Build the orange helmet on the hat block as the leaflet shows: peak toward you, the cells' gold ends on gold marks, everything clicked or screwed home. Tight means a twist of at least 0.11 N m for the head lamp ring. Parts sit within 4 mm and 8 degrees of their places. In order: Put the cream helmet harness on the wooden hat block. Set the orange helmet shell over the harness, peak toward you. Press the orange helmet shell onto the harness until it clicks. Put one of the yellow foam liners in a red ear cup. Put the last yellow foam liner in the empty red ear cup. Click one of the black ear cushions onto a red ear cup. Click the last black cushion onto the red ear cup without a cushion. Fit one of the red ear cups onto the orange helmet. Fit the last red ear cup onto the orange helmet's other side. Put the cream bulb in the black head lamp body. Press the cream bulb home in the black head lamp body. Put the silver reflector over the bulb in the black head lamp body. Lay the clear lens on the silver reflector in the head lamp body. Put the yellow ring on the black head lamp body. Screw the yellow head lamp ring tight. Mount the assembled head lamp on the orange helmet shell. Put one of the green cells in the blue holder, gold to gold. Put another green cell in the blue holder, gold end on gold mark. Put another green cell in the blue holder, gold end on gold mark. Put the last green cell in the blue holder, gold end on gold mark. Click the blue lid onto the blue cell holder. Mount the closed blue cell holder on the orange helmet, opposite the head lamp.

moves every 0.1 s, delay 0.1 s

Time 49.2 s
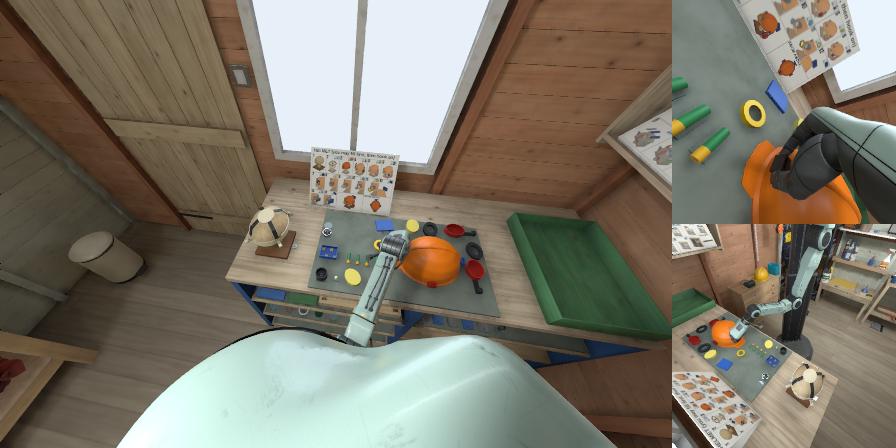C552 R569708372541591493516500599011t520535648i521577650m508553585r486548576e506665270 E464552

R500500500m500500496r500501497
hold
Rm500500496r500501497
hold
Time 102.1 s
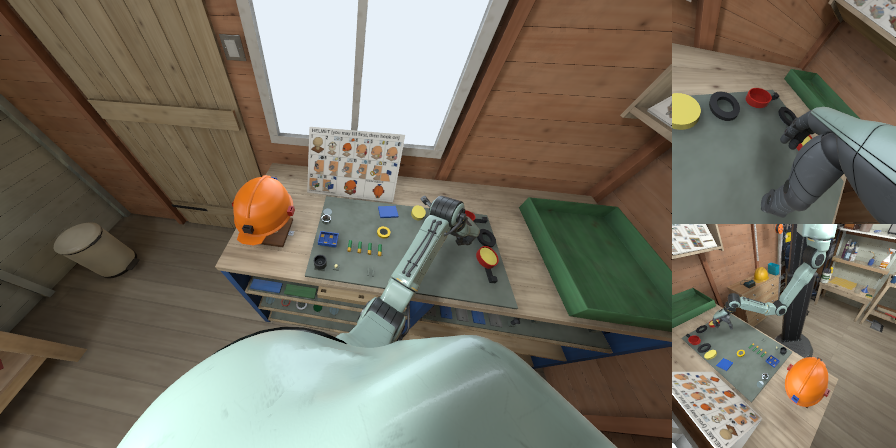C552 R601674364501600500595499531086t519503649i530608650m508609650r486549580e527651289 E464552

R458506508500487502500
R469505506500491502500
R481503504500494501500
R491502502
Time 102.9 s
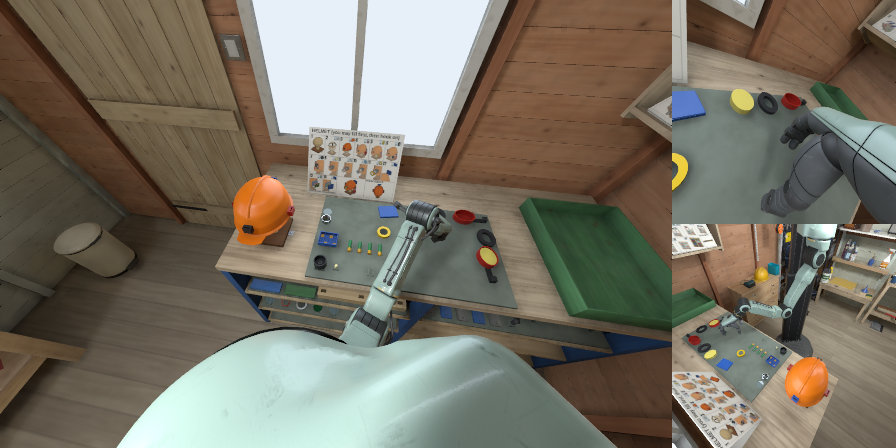C552 R584676368500600500588500548086t519503649i530608650m508609650r486549580e518657284 E464552

B494500488
B488500475
R502499498 B483501462
B478501452
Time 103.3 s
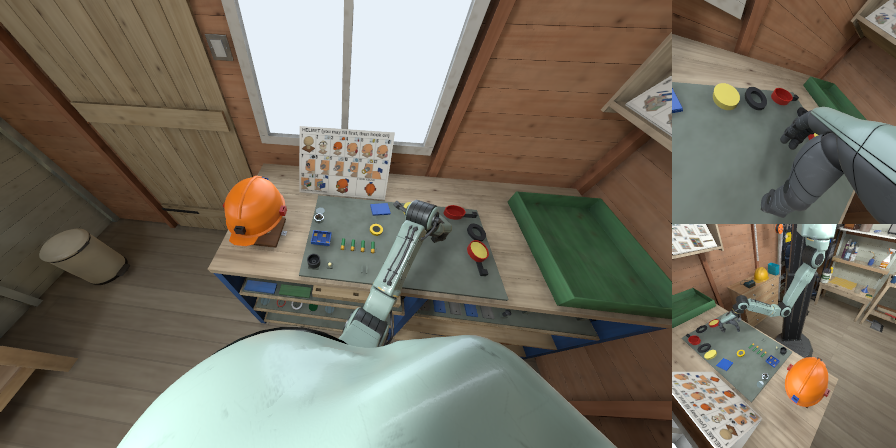C552 R584677368500600500588500548086t519503649i530608650m508609650r486549580e518657284 E464552

R502500498 B475501447
B474501446
B475501447
B478501452
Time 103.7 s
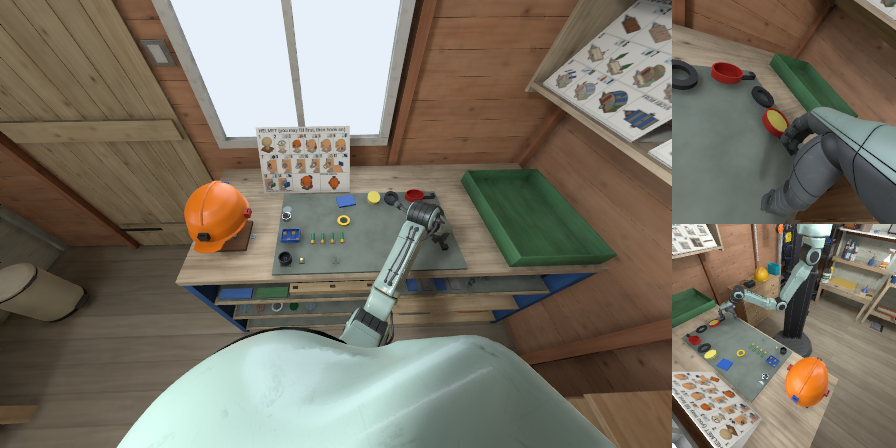C552 R584677368500600500588500548086t519503649i530608650m508609650r486549580e516657286 E464552

B482501461
R499500501 B487500474
R498500501 B494500488
R497500502 B499500491
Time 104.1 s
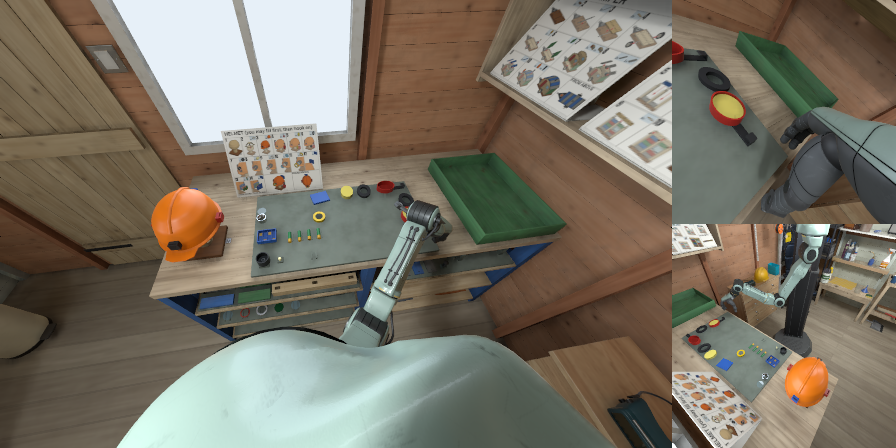C551 R584677368499600500588500548086t519503649i530608650m508609650r486549580e517657285 E464552

R497500502 B500500481
R500500500 B500500468
B500500460
R502500499 B500500459
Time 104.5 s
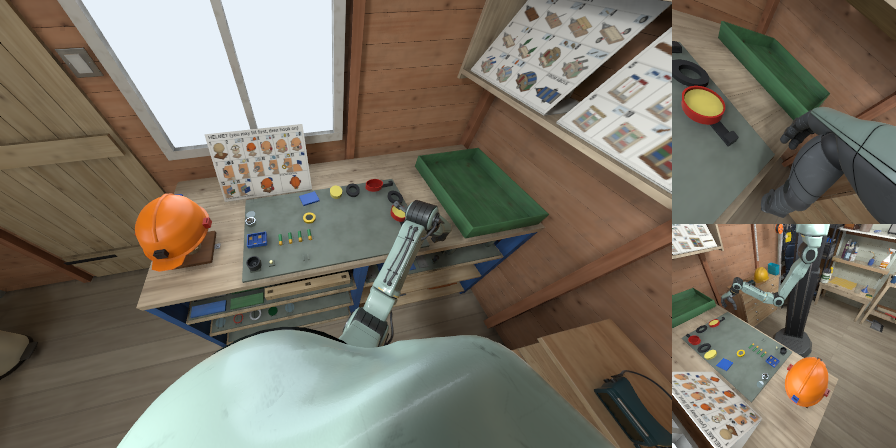C552 R584677368500600500588500548086t519503649i530608650m508609650r486549580e517657284 E464552

B500500467
B500500482
R498499501 B504500495
B514500499
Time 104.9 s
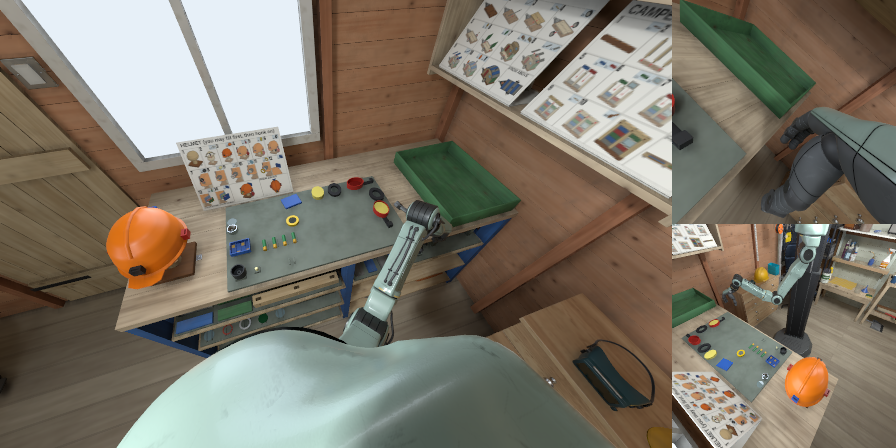C552 R584677368500600500588500548086t519503649i530608650m508609650r486549580e518657284 E464552

R499500501 B526500497
B537500494
B546500493
B551500492
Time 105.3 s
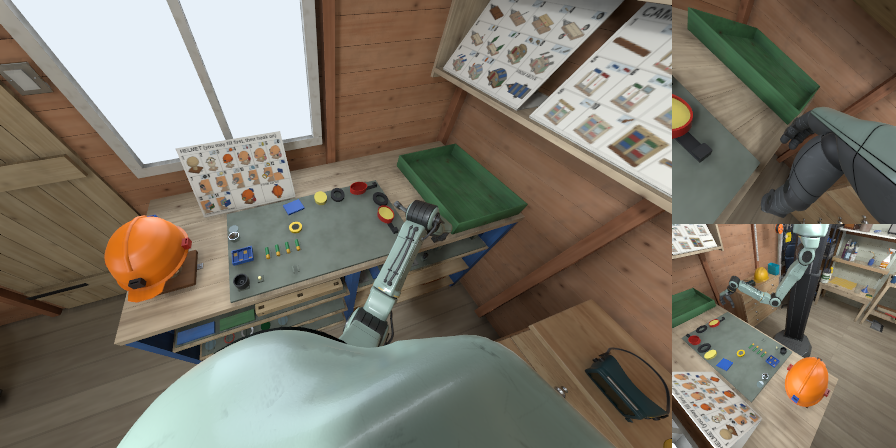C552 R584676368500600500588500548086t519503649i530608650m508609650r486549580e519657282 E464552

B552500491
B550500490
B544500492
B535500494
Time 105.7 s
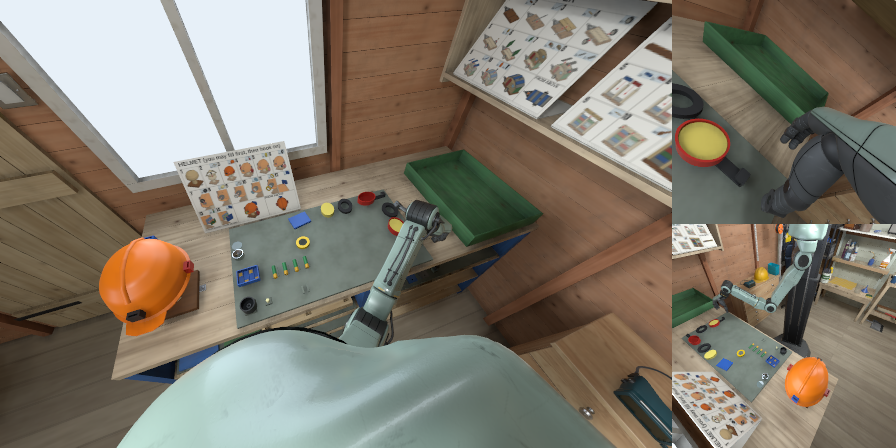C552 R584677368500600500588500548086t519503649i530608650m508609650r486549580e519657282 E464552

B524500496
B511500498
hold
hold
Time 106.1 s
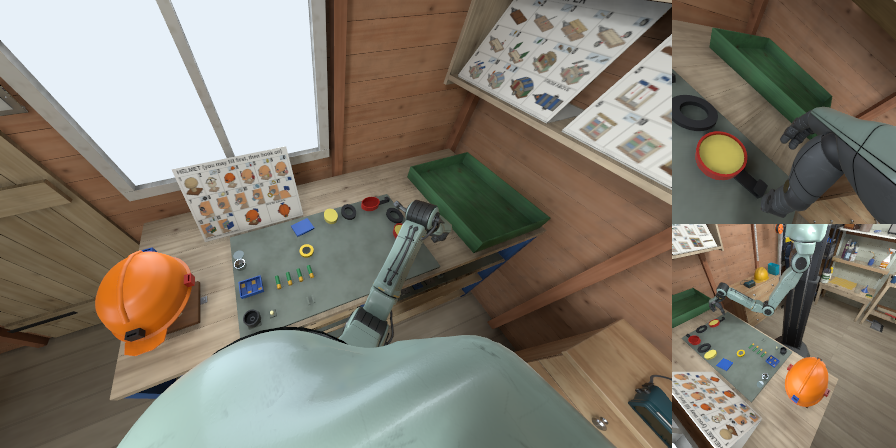C552 R584677368500600500588500548086t519503649i530608650m508609650r486549580e518657284 E464552

hold
hold
hold
hold
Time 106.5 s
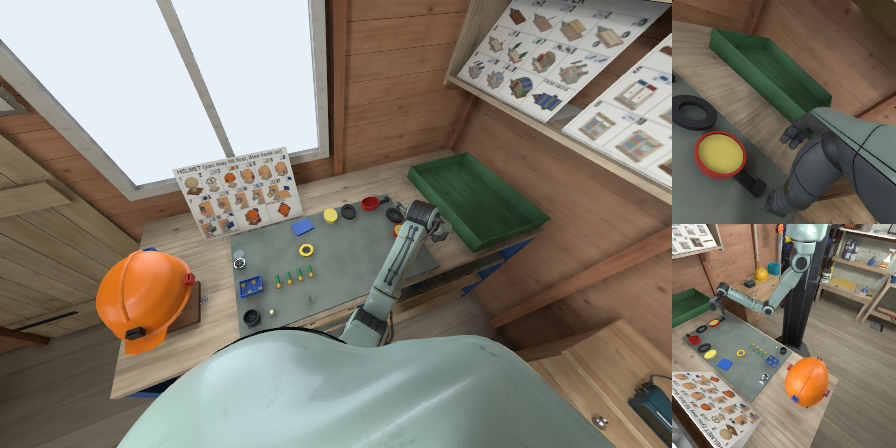C552 R584677368500600500588500548086t519503649i530608650m508609650r486549580e518657284 E464552

hold
R494499503500497500500
R486498507500494500500
R475496512500490500500
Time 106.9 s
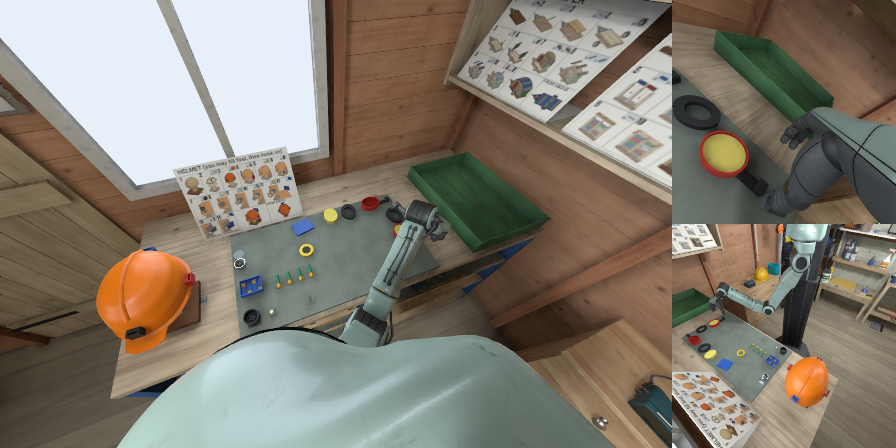C552 R582676369500600500586500550086t519503649i530608650m508609650r486549580e518657284 E464552

R465495516500485500500
R456494520500481500500
R449493524500479500500
R447493525500478501500
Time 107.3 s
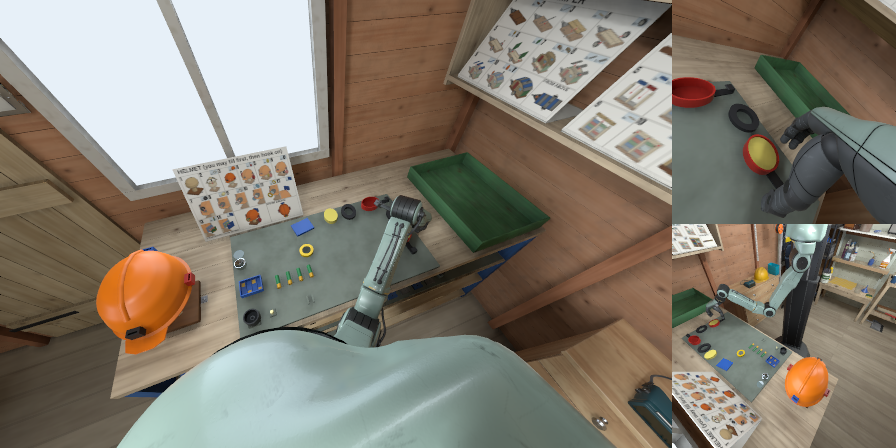C552 R565674377500600500571500570086t519503649i530608650m508609650r486549580e513658285 E464552

R447493525500477501500
R448494525500477501500
R447495526501478501500
R447495526501478501500
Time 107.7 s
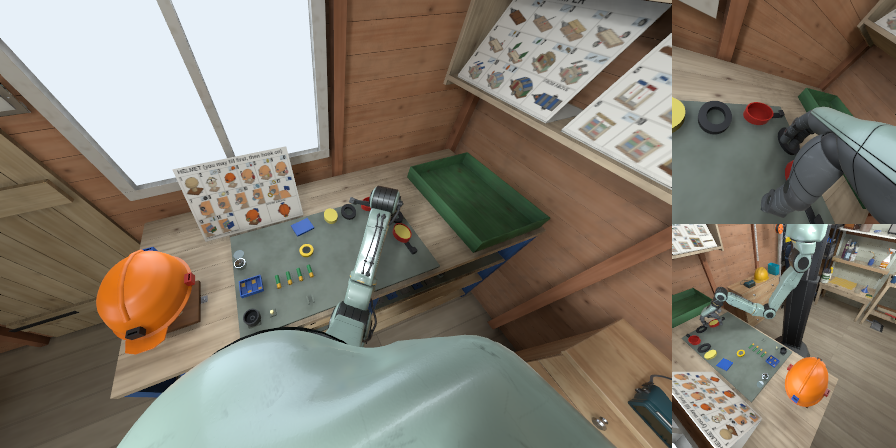C552 R542671389500600499543500590086t519503649i530608650m508609650r486549580e508657289 E464552

R447495526500477501500
R447497526500477501500
R447498525501478501500
R448502524501478501500
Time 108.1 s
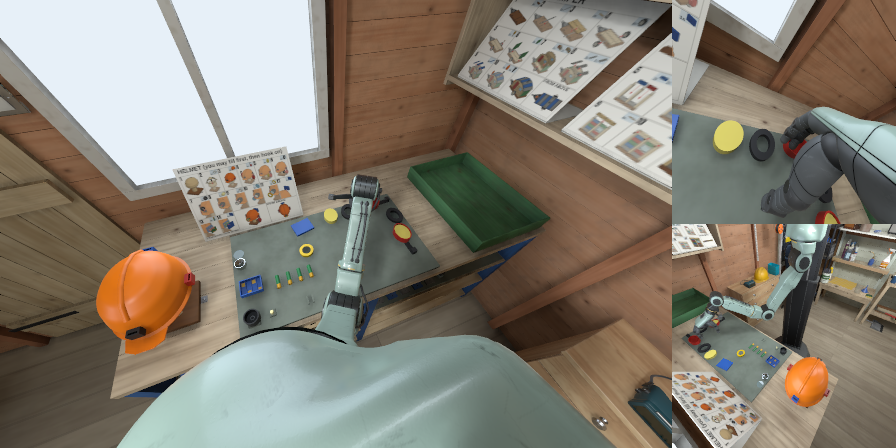C552 R518670401501600499510501600086t519503649i530608650m508609650r486549580e504654296 E464552

R452506524501479501500
R461511519500483501500
R471513514501487501500
R483512508501492501500
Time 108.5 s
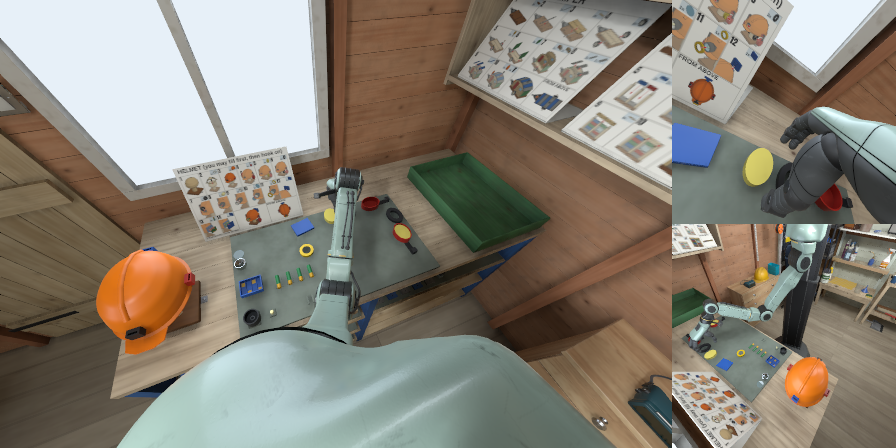C552 R499673410501600499481501598086t519503649i530608650m508609650r486549580e500650303 E464552

R493509504501496501500
R498505502
hold
R500500500500500500500
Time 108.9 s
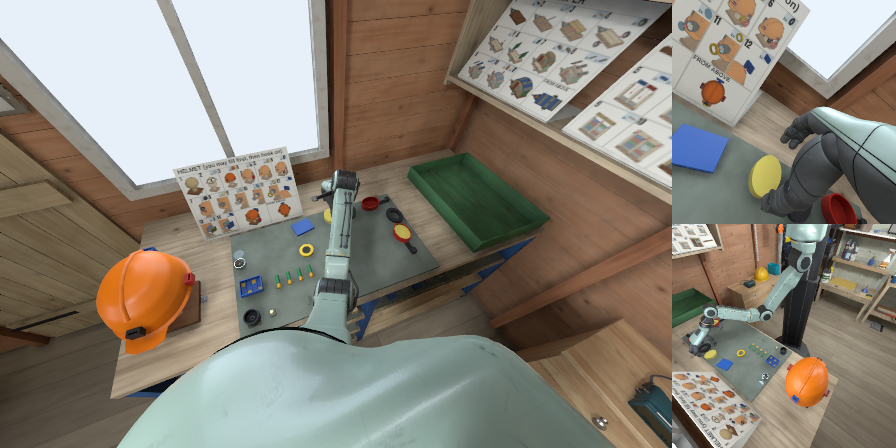C552 R495676412500600500475500597086t519503649i530608650m508609650r486549580e498649304 E464552

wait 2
R500505500
R501511500
R501518499500501500500
R500522499
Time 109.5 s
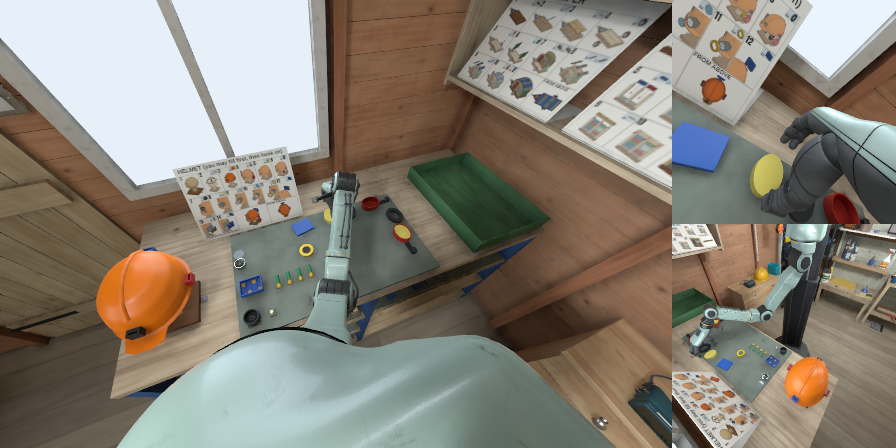C552 R496679412500600500475500597086t519503649i530608650m508609650r486549580e498649303 E464552

R500521500
R500516500
R500510500
R500505500
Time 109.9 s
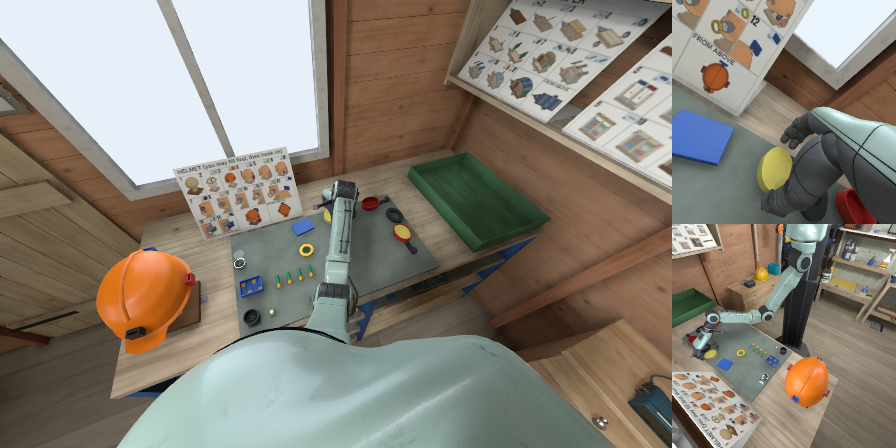C552 R496688412500600500476500597086t519503649i530608650m508609650r486549580e498651301 E464552

R500502500
hold
hold
Rt500502500i500497500m500497500
R500500500t500505500i500495500m500495500
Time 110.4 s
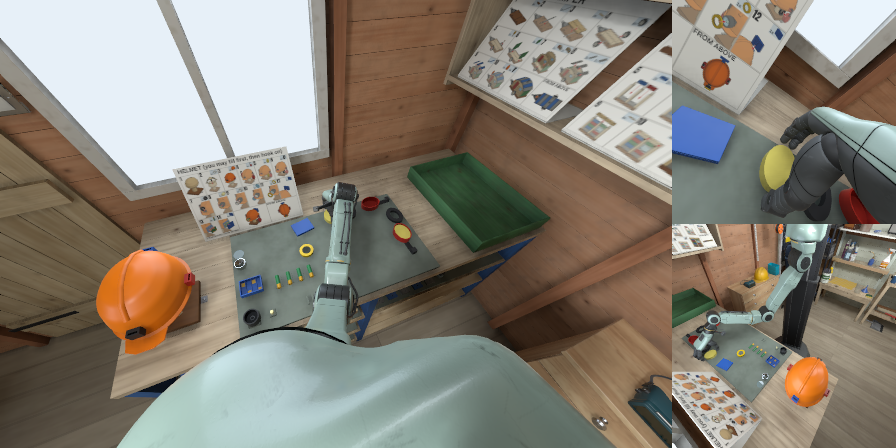C552 R496689412500600500476500597086t519503649i530608650m508609650r486549580e498651301 E464552

Rt500508500m500495500
Rt500503500i500495500m500495500
Rt500503500m500496500
Rt500499500i500499500m500499500
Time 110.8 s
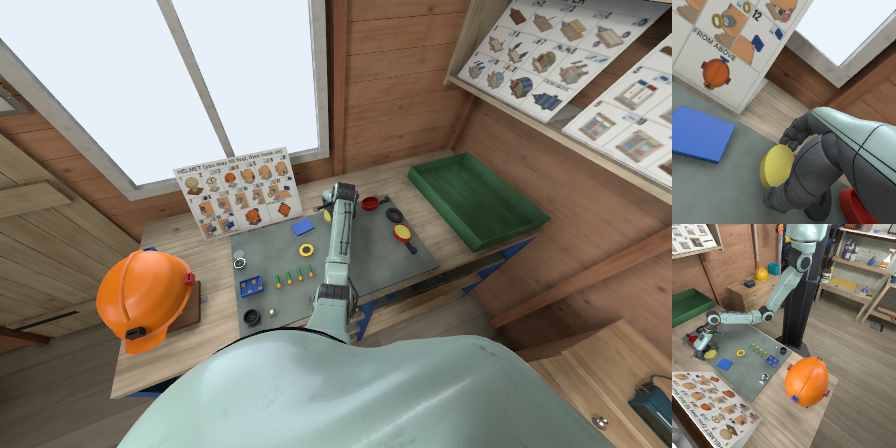C552 R496689412500600500476500597074t519509649i530602650m508602650r486549580e498651301 E464552

Rt500504500i500499500m500498500r500500499
Rt500508500i500497500m500497499r500500496
Rt500510500i500496500m500496499
Rr500500496
Rt501509500i500494500m500494500r500500497
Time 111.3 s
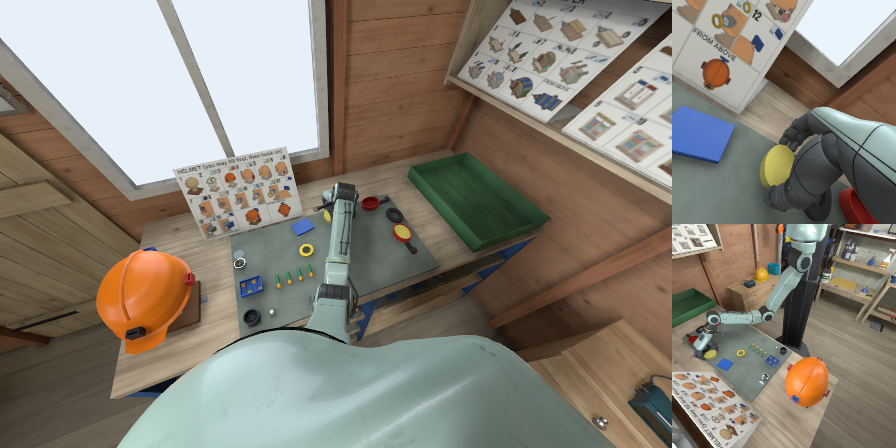C552 R496689412500600500476500597070t519512649i531601650m508601650r487549576e498651301 E464552

Rr500500497
Rt501509499r500501497
Ri500495500r500501497
Rt500506499i500496499m500497499r500501497
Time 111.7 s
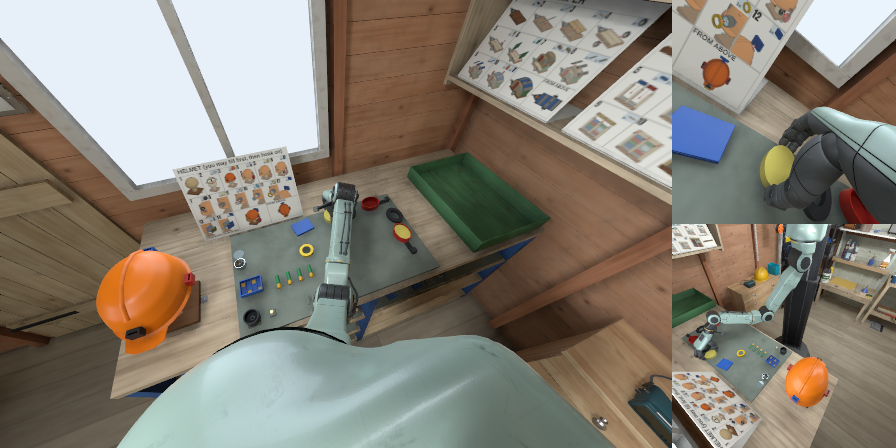C552 R496689412500600500476500597067t520513649i531599650m509599650r486549572e498651301 E464552

Rt500503500i500498500r500501497
Rt500502500m500499500
R500498499t500501500i500500501r500500501
R500495499r500499503
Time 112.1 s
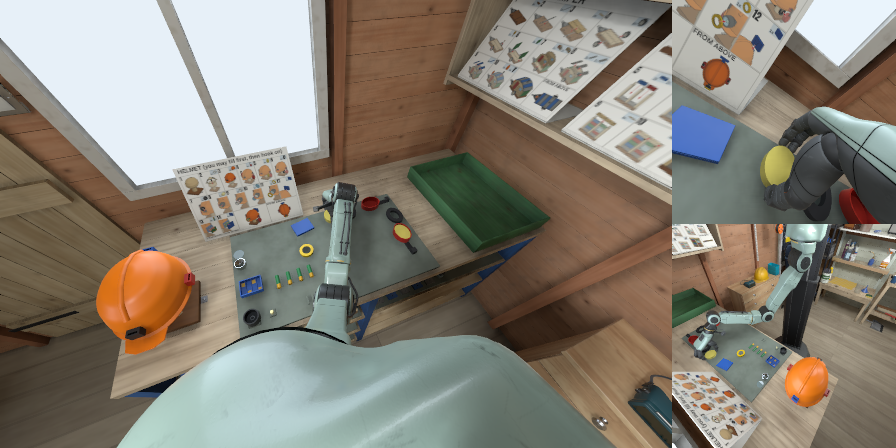C552 R496689412500600500476500597067t520513649i531598650m509599650r486551569e498651301 E464552

R501490501500503500500t499500500m499500500r500499505
R504483502500507500500i500500499r500499504
R509478504500512500500r500499504
R515477505500517500500t501500500
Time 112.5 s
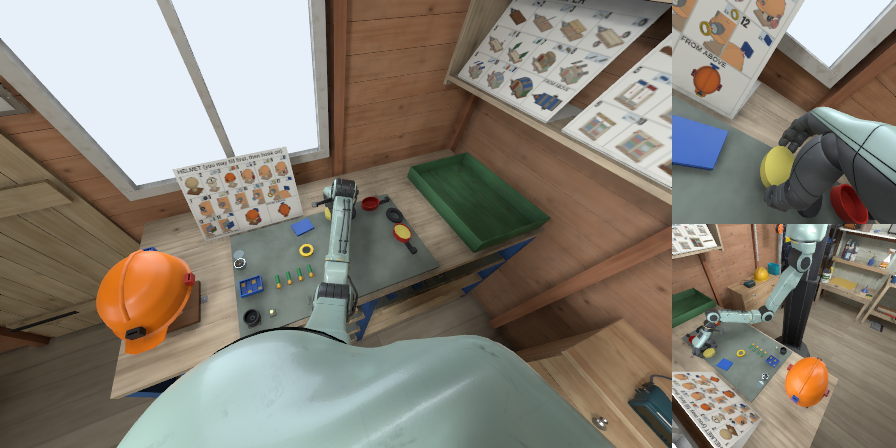C552 R497683412500600500483500599068t519512649i531599650m508599650r487549574e498651301 E464552

R521478508500522500500r500500502
R526481510499525500500m501500500
R530484511500526499500t499501500i500499500m501499500r500500501
R532488511500527499500r500500501
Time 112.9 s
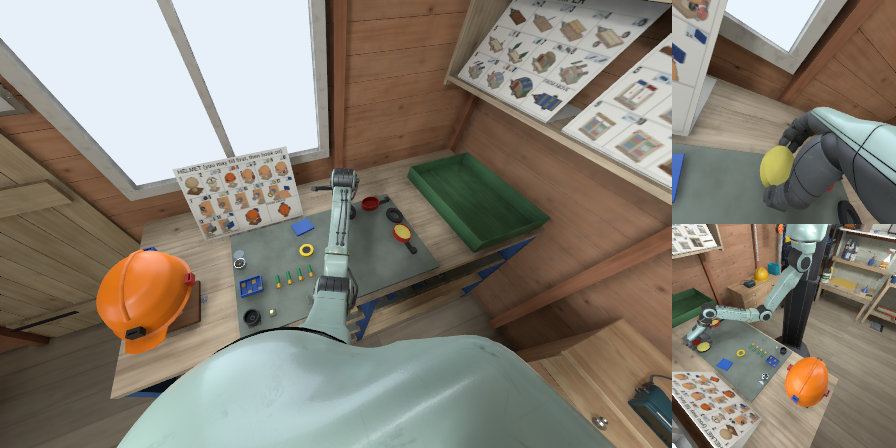C552 R507674416499600500518500598069t520512649i531599650m508599650r487549577e498648305 E464552

R532491512500527499500
R533492513500527499500t500501500r500500501
R533494513500527499500
R534497512500527499500
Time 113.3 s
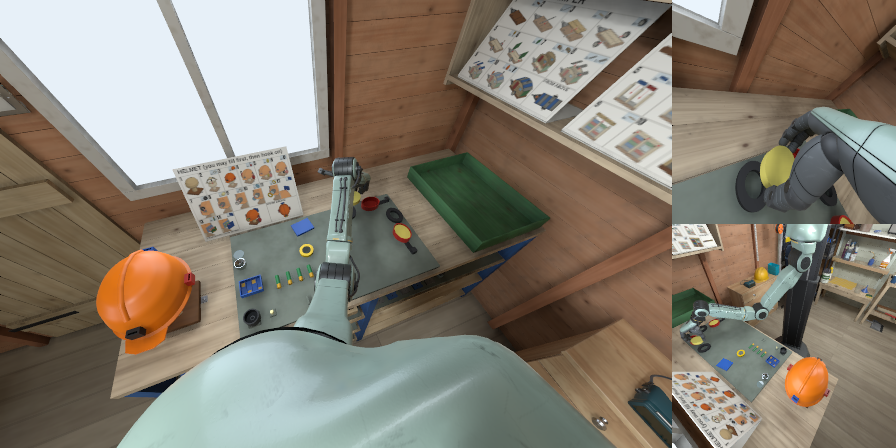C552 R522670421499600500556500583069t519512649i531599650m509599650r487549578e499642312 E464552

R533501512500527499500
R531505511500526499500
R527509510500523499500
R520513508500519499500
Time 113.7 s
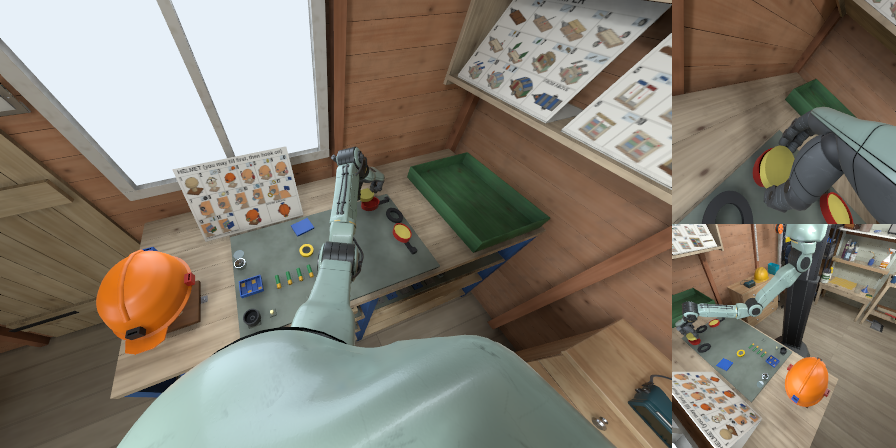C552 R536671426499600500584501554069t519512649i531599650m509599650r487549578e502632321 E464552

R513513505500514499500
R507511501500508499500
R503507500
R501503500
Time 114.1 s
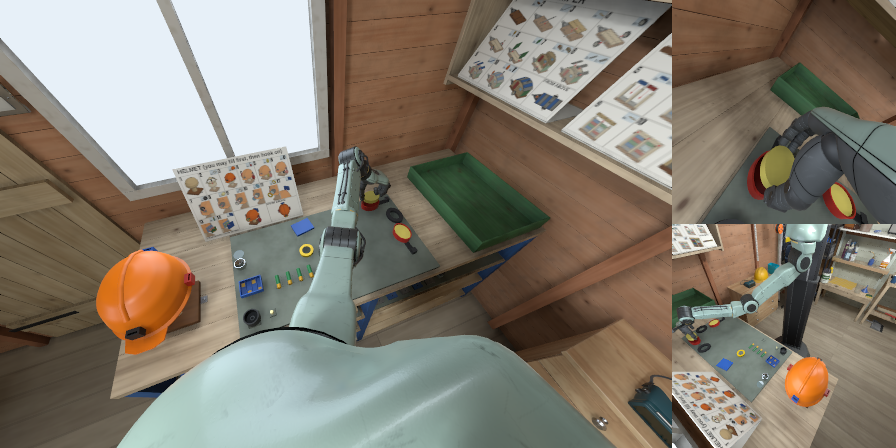C552 R541677428500600500593500538069t519512649i531599650m509599650r487549578e503624327 E464552

hold
hold
hold
hold
R499502500503500501500
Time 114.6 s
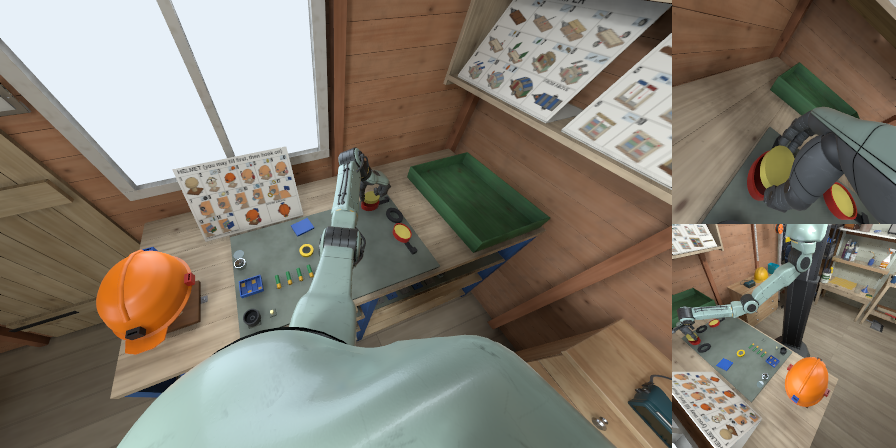C552 R541677428500600500593500538069t519512649i531599650m509599650r487549578e503624327 E464552

R499505500506500502500
R499509499507499502500
R499510499507499502500
R500508498
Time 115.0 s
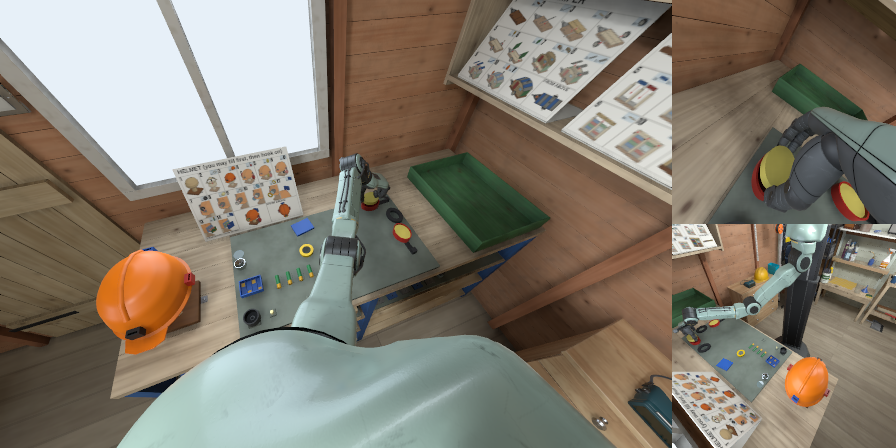C552 R541680428498600508592499539069t519512649i531599650m509599650r487549578e503629323 E464552

R501505498
R500503499498500499500
R500502499495500498500
R499501501492500497500
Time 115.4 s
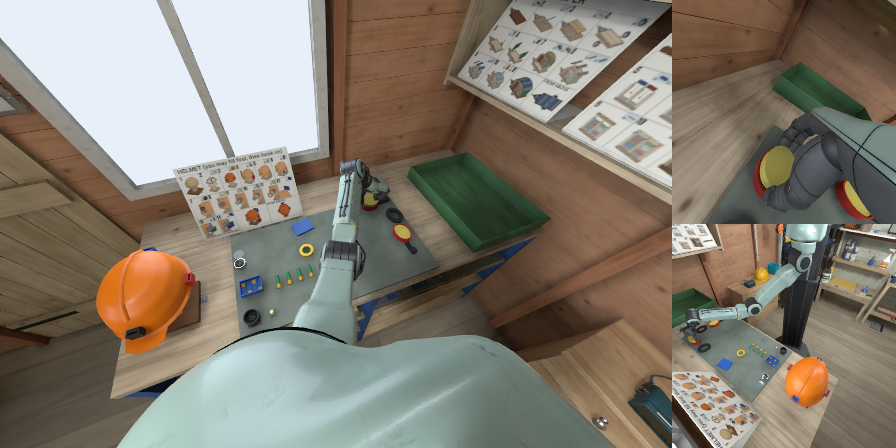C552 R541682428498600508592499539069t519511649i531599650m509599650r487549578e503631322 E464552

R499503502491500496500
R499502502
R499502500498500499500
R500501500t500501500
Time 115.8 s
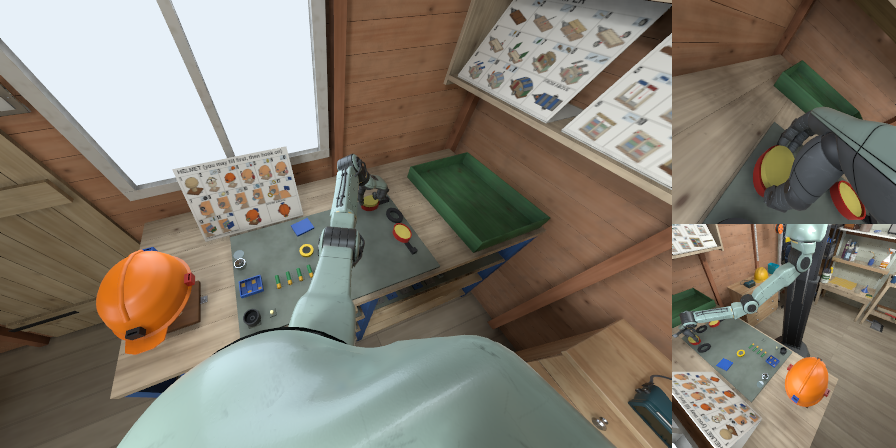C552 R541683428502600499592499539069t519511649i531599650m509599650r487549578e502624327 E464552

Rt500499500i500501500m500501500
hold
Rt500499500i500502500m500502500
Rt500498500m500502500
